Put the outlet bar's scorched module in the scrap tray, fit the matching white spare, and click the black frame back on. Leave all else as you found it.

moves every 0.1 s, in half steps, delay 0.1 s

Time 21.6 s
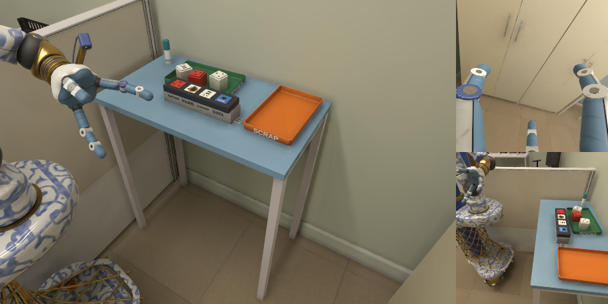C541 R447582370576520438436504423142t500418647i571541647m429541647e348530360

hold
B502499500
B508496500
B516491500
B524486500
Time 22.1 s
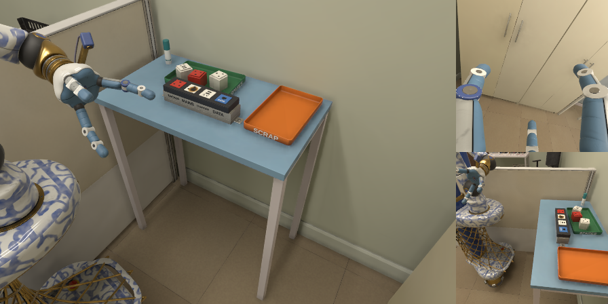C541 R450581371576520438436504423142t500418647i571541647m429541647e351530361

B530483500
B536480500
B542477500
B545474500
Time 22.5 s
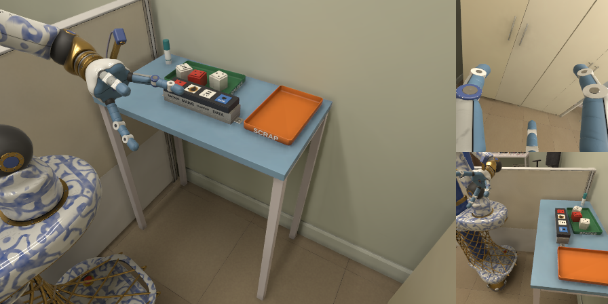C541 R467582377576520438436504423142t500418647i571541647m429541647e368530367

B547473500
B548473500
B547474500
B546474500
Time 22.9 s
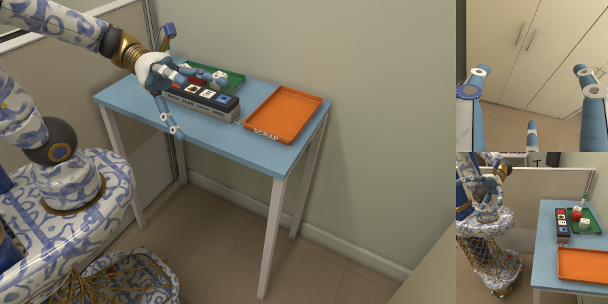C541 R489581385576520438436504423142t500418647i571541647m429541647e391530375

B541477500
B537480500
B531483499
B525486499
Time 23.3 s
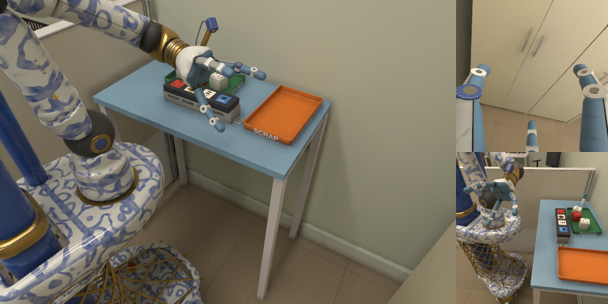C541 R507582391576520438436504424142t500418647i571541647m429541647e408530381

B518489500
B510494500
hold
hold
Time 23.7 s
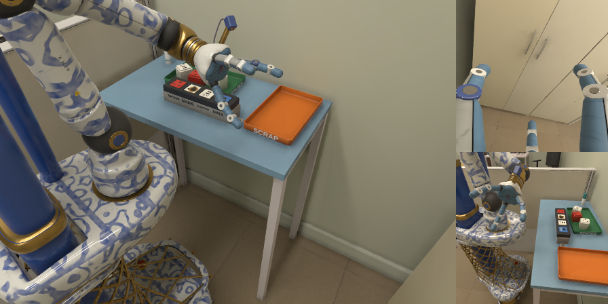C541 R513582393575520438436504424142t500418647i571541647m429541647e414530383

hold
hold
R499500507506502500500
R496498518514504497500
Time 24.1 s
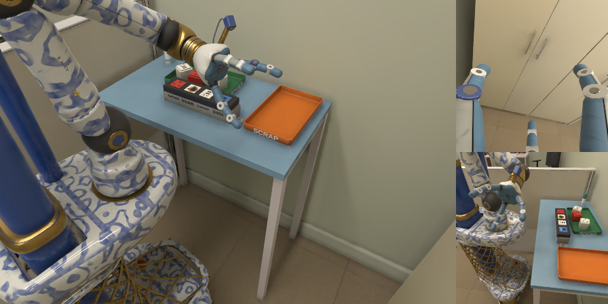C541 R512582393575521437435506424142t500418647i571541647m429541647e414530383

R491498540533508490500
R485498562551512486500
R481496578562518486500
R481496586569524485500
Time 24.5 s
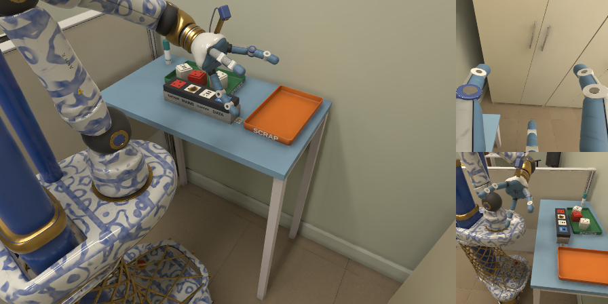C541 R509581405572535440431536438142t500418647i571541647m429541647e416529385

R481498589569530485500
R480498588569534488500
R480498588568536489500
R480498588565540489500
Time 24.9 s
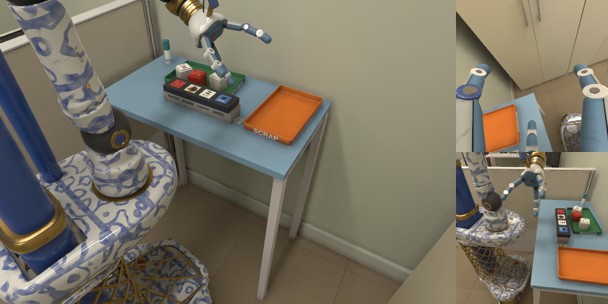C541 R505582425563557447426565483142t500418647i571541647m429541647e422527392

R482498588562544492500
R482498588561548493500
R481498589559550495500
R480498588558552496500
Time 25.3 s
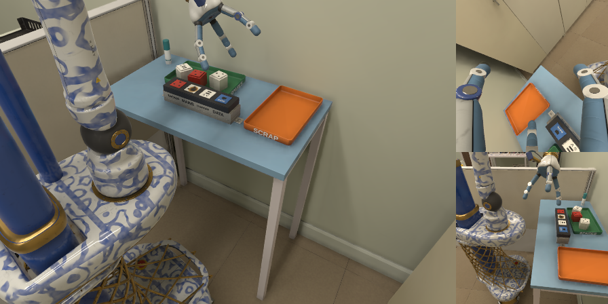C541 R500582445550575457435565538142t500418647i571541647m429541647e429527401

R483498585555556499500
R483498585551558500500
R484498586547560505500
R482502588545562506500
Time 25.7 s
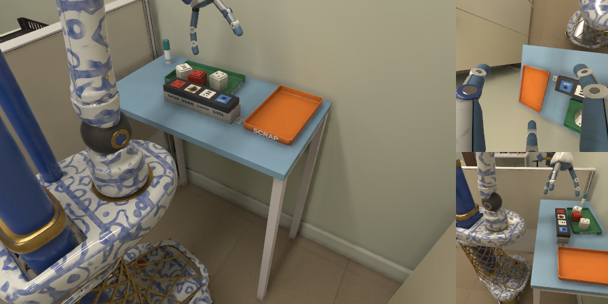C541 R495582464535589470462542582142t500418647i571541647m429541647e436528410

R484516586542564509500
R481534586541566510500
R482564588538568513500
R482592588534568517500
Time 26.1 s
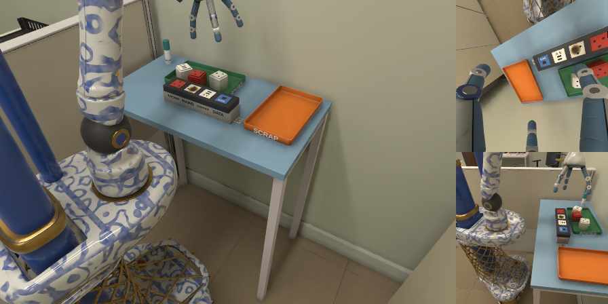C541 R491590483517597485507514599142t500418647i571541647m429541647e443531420

R485606582530566519500
R485612573524560519500
R488606554517544514500
R496594533511528509500
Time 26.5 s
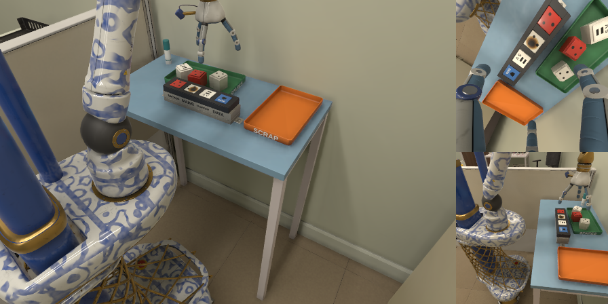C541 R487613499502600497546502589142t500418647i571541647m429541647e450536430

R499564513507514504500
R501534501
R501514499
hold
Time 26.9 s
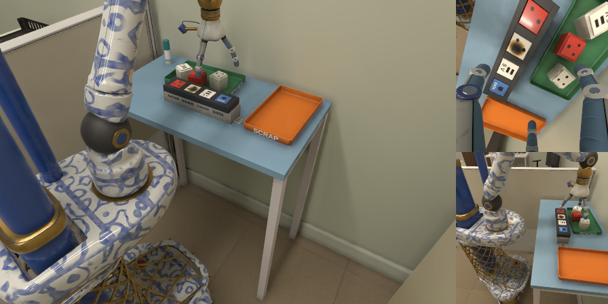C541 R487622501500600500552500586142t500418647i571541647m429541647e451537432

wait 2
Rt500493497i496498501m504498501
Ri481489506m519489506
Ri480489506m520489506
Ri480489504m520489504
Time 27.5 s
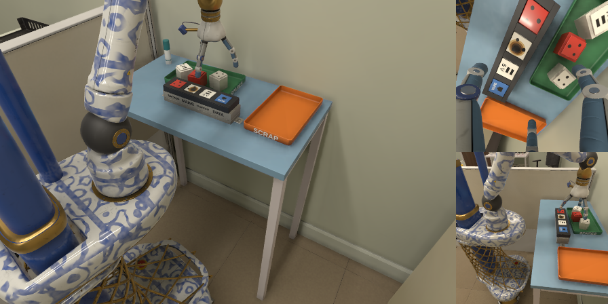C541 R487622501500600500552500586142t500413645i566538648m434538648e451537432

Ri480488502m520488502
Ri480488500m520488500
Ri480488499m520488499
Ri483490497m517490497
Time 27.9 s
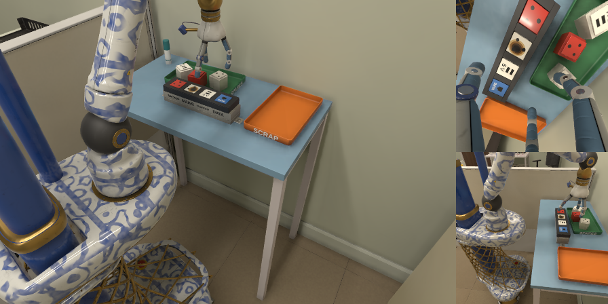C541 R487622501500600500552500586100t500411644i537521653m463521653e451537432

Ri488493497m512493497
Rt500499499i491495496m509495496
Rt500497499i493496496m507496496
Rt500496499
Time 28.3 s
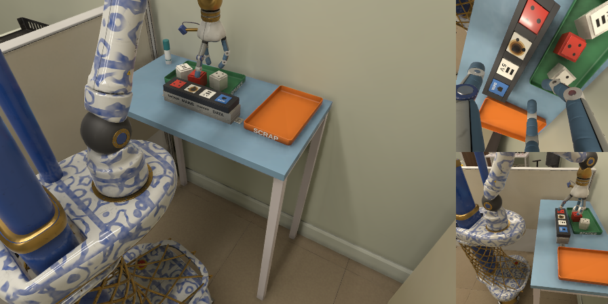C541 R487622501500600500552500586077t500411643i521512649m479512649e451537432

R499500499t500497499
R489504494
R477508489
R472520486
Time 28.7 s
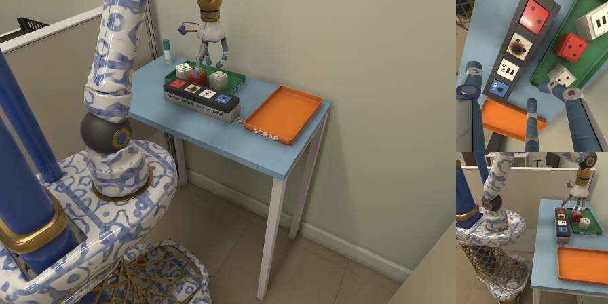C541 R485623500500600500552500586074t500407642i518511647m482511647e450536430

R473534484500502500500
R483542491
R494544497
R500548500
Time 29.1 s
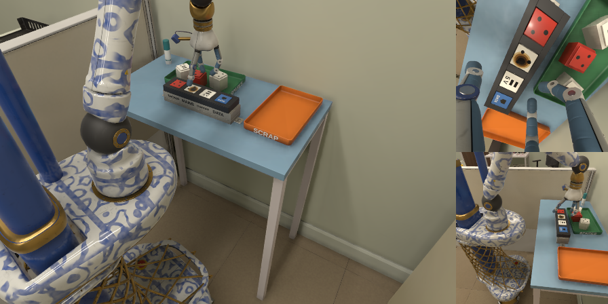C541 R481630498500600500552500585074t500407642i518511647m482511647e449536431

R500546500
R500542500
R500538500
R500526500
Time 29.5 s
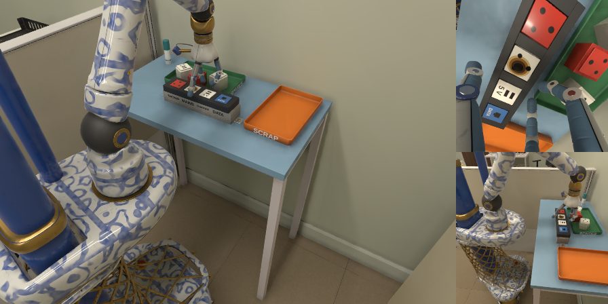C541 R481640498500600500552500585074t500407642i518510647m482511647e452538434

R500514500
hold
hold
hold
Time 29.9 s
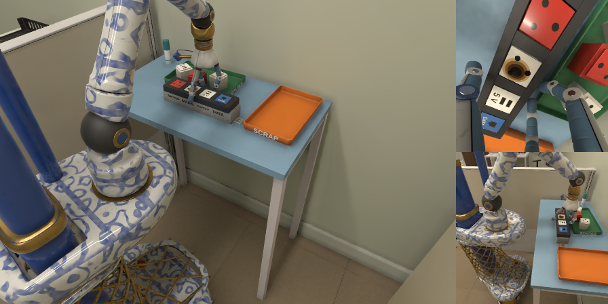C541 R481643498500600500552500585074t500407642i518510647m482511647e452538435

R501500499t500516505i495497500m505497500
R503502500
R501502499t500513503i495497500m505497500
R499500499t500508501i495497500m505497500
R497500497i495497500m505497500
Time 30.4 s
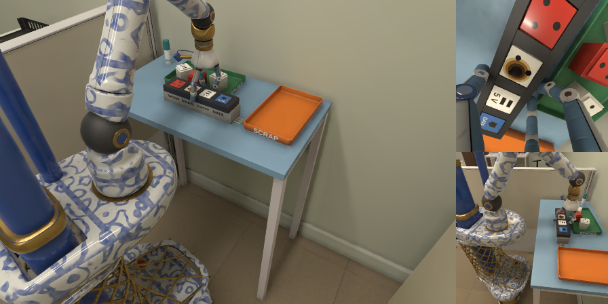C541 R481643497500600500552500585059t500419646i513508647m487508647e452538434

R496500493i495497499m501499499
R496500493i494496499
R496500493i494494499
Ri494494498
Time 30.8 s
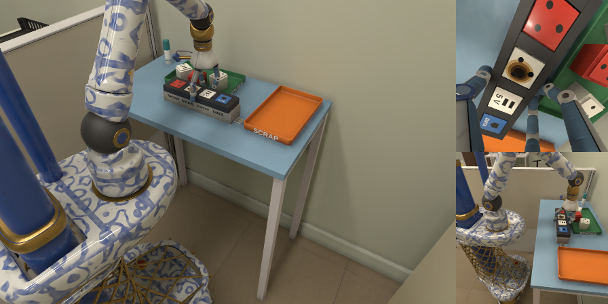C541 R480643497500600500552500585056t500423646i511510648m487510647e451538433

Ri493492498m501497499
Rt500525501i483486488m515489491
Rt500539499i471479475m528481479
Rt500548496i463474462m536476467
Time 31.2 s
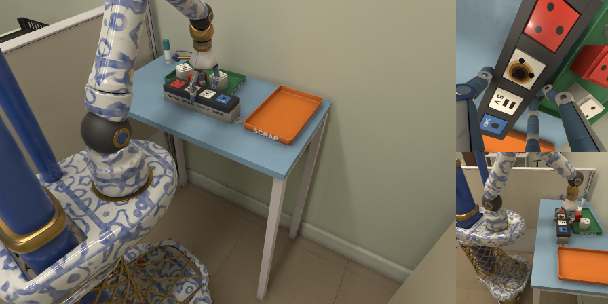C541 R480643496500600500552500585050t500429646i506511648m491511646e451538433

Ri467472464m532475469
Rt500543497m529474470
Rt500542497i469470466
Rm528473471
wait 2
R501490499
